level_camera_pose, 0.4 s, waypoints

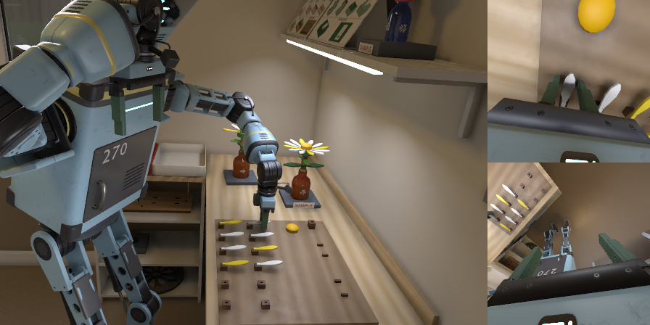R -191 213 731, 0 100 0, -38 0 -92, 110. L 124 702 1204, -1 100 1, 9 1 -100, 34. Base. Camera 733, 3 36 93, 100 -7 0
R452553433500600500462500408110 L531676551499600501509501400034 B500500500

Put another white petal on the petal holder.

L531675551499600501509501400009
